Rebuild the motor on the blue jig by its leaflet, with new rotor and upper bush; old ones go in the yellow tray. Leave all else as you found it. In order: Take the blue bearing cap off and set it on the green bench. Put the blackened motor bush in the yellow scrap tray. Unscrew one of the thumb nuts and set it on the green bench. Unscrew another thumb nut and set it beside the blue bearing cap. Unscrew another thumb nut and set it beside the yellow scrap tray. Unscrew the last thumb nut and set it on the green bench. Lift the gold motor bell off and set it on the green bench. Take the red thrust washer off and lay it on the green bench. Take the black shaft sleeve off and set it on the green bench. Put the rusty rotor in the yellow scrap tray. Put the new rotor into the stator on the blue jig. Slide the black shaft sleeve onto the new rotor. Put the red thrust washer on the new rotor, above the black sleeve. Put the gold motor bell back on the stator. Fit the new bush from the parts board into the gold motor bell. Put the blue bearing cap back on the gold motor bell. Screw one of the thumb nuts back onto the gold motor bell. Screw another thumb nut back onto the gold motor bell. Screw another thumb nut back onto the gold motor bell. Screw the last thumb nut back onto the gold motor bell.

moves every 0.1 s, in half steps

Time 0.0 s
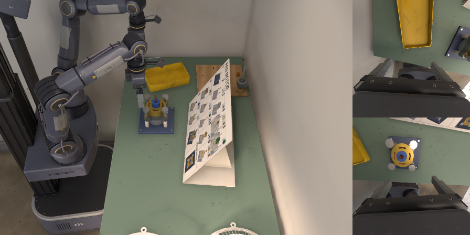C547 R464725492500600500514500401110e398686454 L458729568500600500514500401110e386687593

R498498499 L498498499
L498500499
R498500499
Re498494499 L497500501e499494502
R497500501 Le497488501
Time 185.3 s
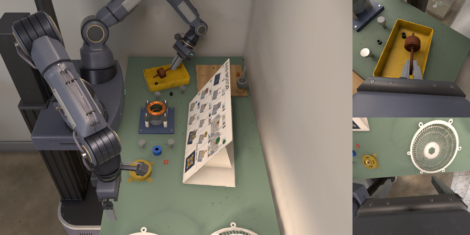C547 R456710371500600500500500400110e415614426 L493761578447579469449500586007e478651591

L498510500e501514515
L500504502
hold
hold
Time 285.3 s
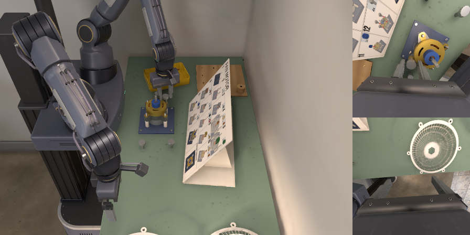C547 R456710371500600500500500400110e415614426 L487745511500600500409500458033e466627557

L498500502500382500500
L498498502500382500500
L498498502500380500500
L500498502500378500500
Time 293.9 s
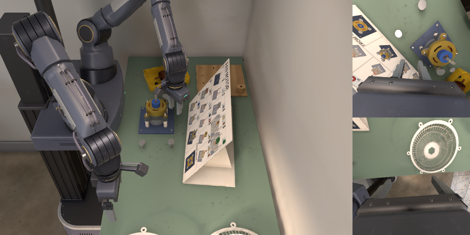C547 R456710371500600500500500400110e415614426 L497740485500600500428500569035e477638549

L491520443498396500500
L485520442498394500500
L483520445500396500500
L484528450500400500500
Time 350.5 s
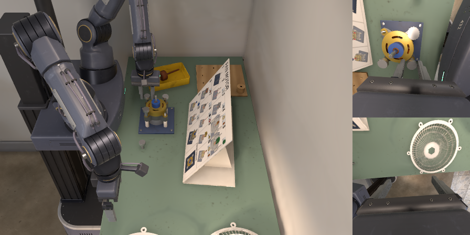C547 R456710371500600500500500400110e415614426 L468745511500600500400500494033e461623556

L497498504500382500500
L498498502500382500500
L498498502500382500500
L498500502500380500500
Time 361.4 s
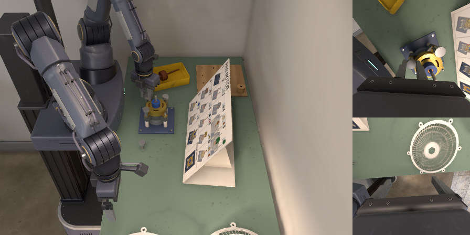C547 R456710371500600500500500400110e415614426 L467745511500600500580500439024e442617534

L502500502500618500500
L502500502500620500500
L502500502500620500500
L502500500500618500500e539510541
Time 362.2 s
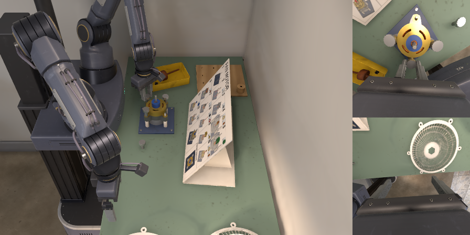C547 R456710371500600500500500400110e415614426 L467745511500600500424500435024e455620550

L502500498500618500500
L502500498500622500500
L500500498500620500500
L500500498500620500500
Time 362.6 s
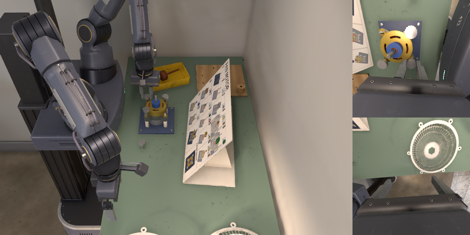C547 R456710371500600500500500400110e415614426 L468745511500600500402500520024e462624557

L500500498500618500500
L500500498500618500500
L498500498500618500500
L498500500500618500500
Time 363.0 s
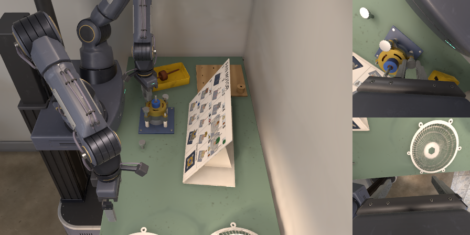C547 R456710371500600500500500400110e415614426 L468745511501600500454500589024e467628563

L498500500500620502500
L498500500500620502500
L498500500500622500500
L498500500500620500500
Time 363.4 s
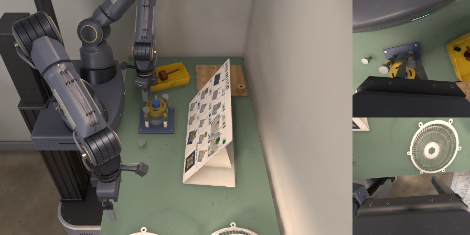C547 R456710371500600500500500400110e415614426 L468745511500600500541500591024e473634568

L498500502500618500500
L498500502500614500500
L500500502500584500500
L497500504500548500500
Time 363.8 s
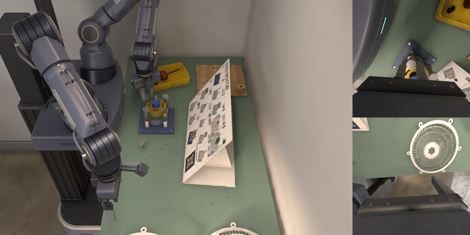C547 R456710371500600500500500400110e415614426 L468745510500600500590500544024e477639572

L497500504500522500500
hold
L499500504
hold
L499500504500502500511
hold
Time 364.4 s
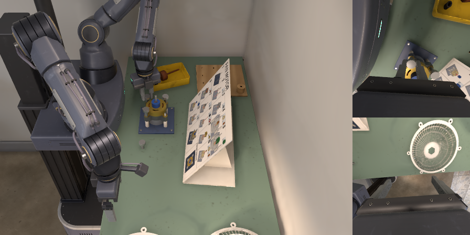C547 R456710371500600500500500400110e415614426 L468745510500600500592500539024e477640572

hold
hold
hold
hold
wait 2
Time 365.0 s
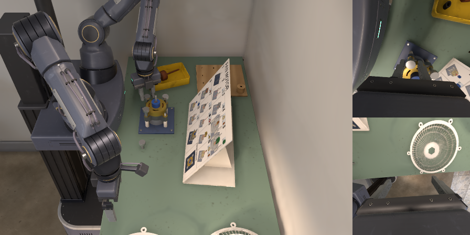C547 R456710371500600500500500400110e415614426 L468746511500600500592500538035e477640573

L498482502500492500500
L498460502500480500500
L498438500500452500500
L497428495500422500500
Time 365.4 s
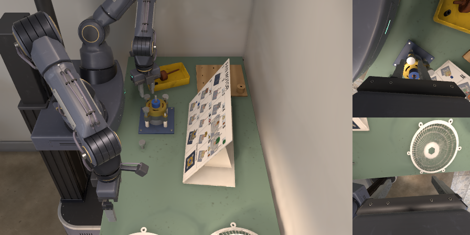C547 R456710371500600500500500400110e415614426 L468738511500600500584500555035e472635575

L495438474500402500500
L494458452500390500500
L493488435500386500500
L493510427500388500500e509496416
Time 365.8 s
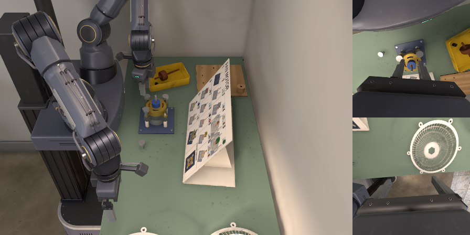C547 R456710371500600500500500400110e415614426 L467729501500600500521500598035e465627566

L491522423500386500500
L491524425500386500500
L491524425498386500500
L491524425498386500500
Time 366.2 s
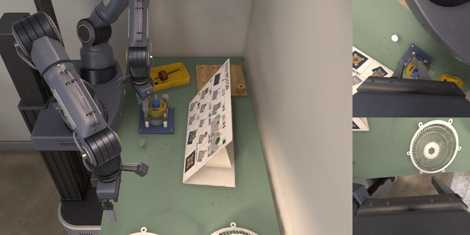C547 R456710371500600500500500400110e415614426 L466734484500600500440500580035e466627546

L491526425500384500500
L492530429500386500500
L493544437500384498500
L494558452498388498500
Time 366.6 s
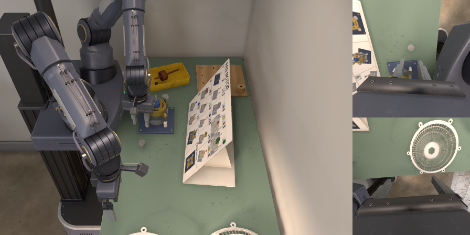C547 R456710371500600500500500400110e415614426 L464742469500600501400500507035e460630526

L495568473498398500500
L498568491498418500500
L500554500498446500500
L498536502498474500500
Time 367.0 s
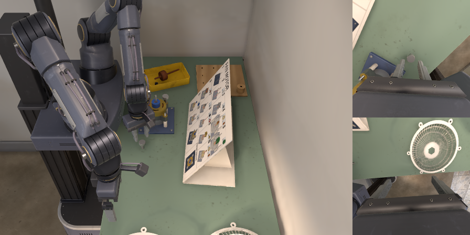C547 R456710371500600500500500400110e415614426 L464756464500600500415500447035e457635512

L498516502500492500500
hold
hold
hold
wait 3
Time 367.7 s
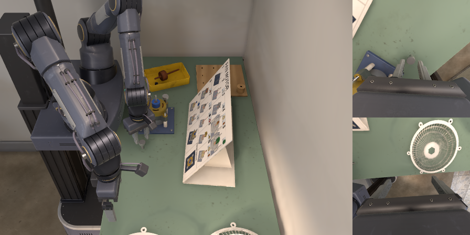C547 R456710371500600500500500400110e415614426 L464758464500600500417500444035e457637511

L499514504
L499528504
L499530504
L498522502
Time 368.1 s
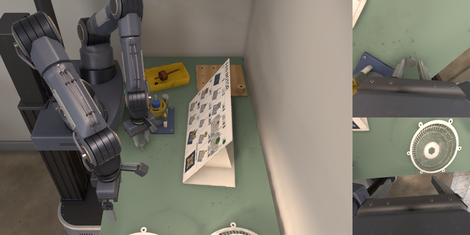C547 R456710371500600500500500400110e415614426 L464763465500600500417500444035e458639508

L498512502
hold
L500500502
hold
L498500502500500500465
L498498502
hold
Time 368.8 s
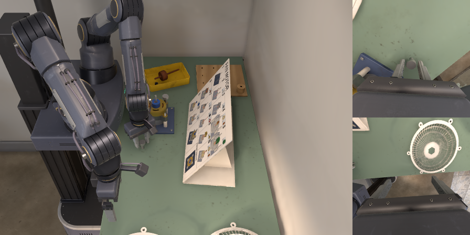C547 R456710371500600500500500400110e415614426 L464765465500600500417500444035e458641507

hold
hold
hold
hold
hold
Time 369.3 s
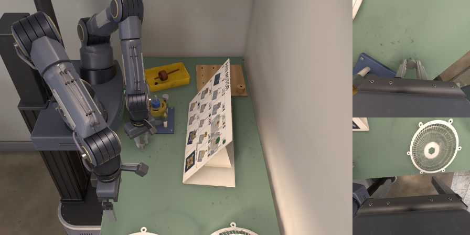C547 R456710371500600500500500400110e415614426 L464765465500600500417500444024e458640507

L500486502500498500500
L499472504500492500500
L503460507498472500500
L504456511500448500500
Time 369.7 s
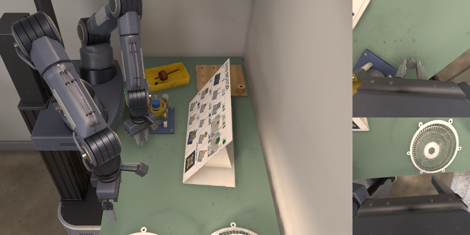C547 R456710371500600500500500400110e415614426 L465760465500600500423500437024e456637510

L509456516500422500500
L514460519500404500500
L517464524500396500500
L521468529500394500500
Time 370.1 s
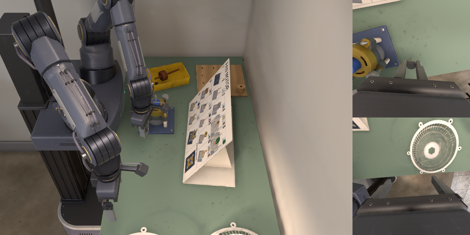C547 R456710371500600500500500400110e415614426 L468751469500600500479500402024e449630513

L522472531500396500500
L524476532500396500500
L524478532500396500500
L524478533500396500500
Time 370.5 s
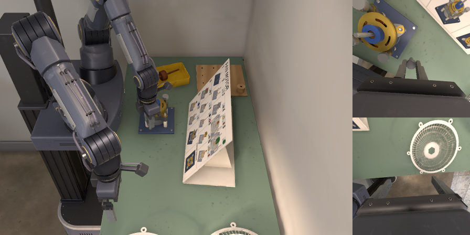C547 R456710371500600500500500400110e415614426 L473746475500600500555500417024e442626514

L524478533500396500500
L524476532502396500500
L524476533502396500500
L526476534500394498500e476496495
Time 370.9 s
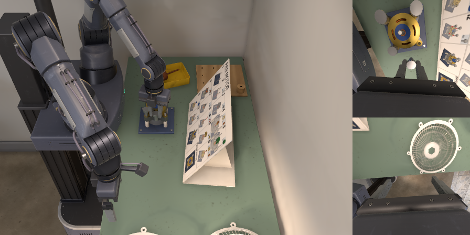C547 R456710371500600500500500400110e415614426 L479741482499600500598501482024e436624513

L524478533500396498500
L524478533500396500500
L524486532500408500500
L523496529500426500500
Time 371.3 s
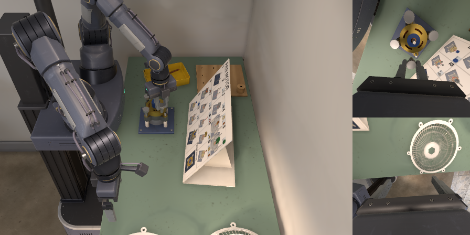C547 R456710371500600500500500400110e415614426 L484737489500600500585500553024e432624512

L516508522500454500500
L506516511500480500500
L501512506500494498500
L498504502
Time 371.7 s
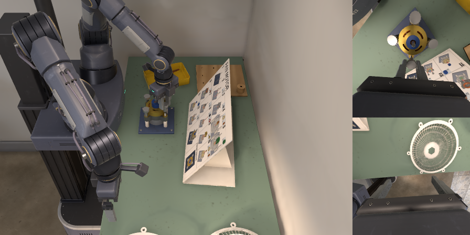C547 R456710371500600500500500400110e415614426 L487739492500600500571500571024e433626509

hold
hold
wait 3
L500506502
L500514502
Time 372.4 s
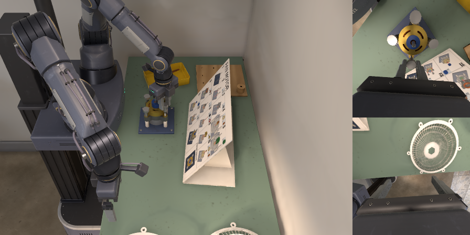C547 R456710371500600500500500400110e415614426 L487740492500600500571500570024e433626509

L500518502
L498518502
L498516502
L498514502
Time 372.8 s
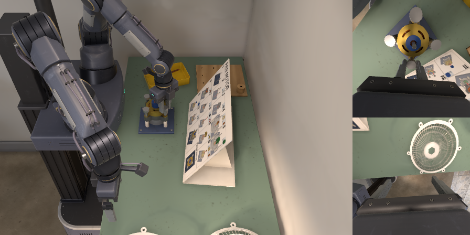C547 R456710371500600500500500400110e415614426 L487744492500600500571500570024e435628507

hold
hold
L500502502500534500500
L500502502500572500500
